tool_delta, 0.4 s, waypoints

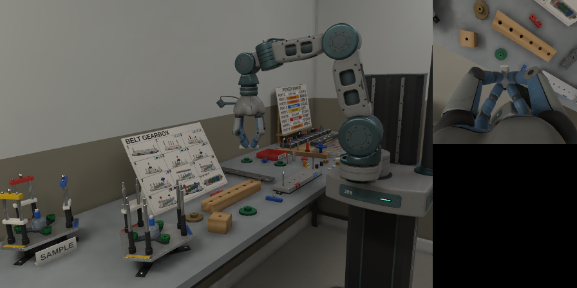R 104 245 1117, 0 100 0, 83 0 55, 17, tips 0 -18 156, 18 0 156, 0 18 156, -18 0 155. Base. Camera 492, -1 22 98, 100 4 0

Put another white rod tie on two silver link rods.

R499499500500500500485t500526483i462500471m500463472r537500472 B566500501
